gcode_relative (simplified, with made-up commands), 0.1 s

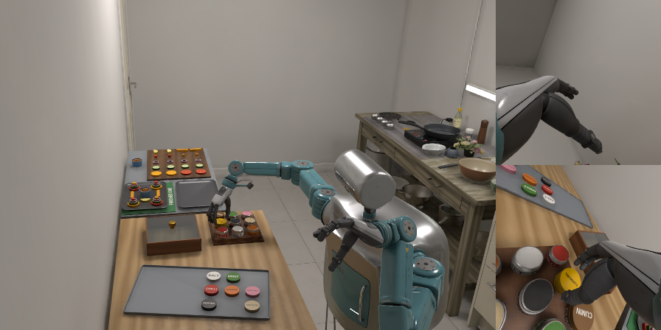R 333 -646 68, 0 0 -100, 94 34 0, 58, tips 15 10 124, 24 83 125, 6 83 125. L 455 259 468, 88 9 -46, -45 -8 -89, 96, tips 15 12 123, 21 -106 124, 4 -106 125. Base. Camera 1036 1012 1059, -41 -83 -38, -90 44 3

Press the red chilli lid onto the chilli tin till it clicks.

T1 G91 G1 X4.8 Y9.8 Z13.9 A0.0 B0.0 C0.0 S59.5
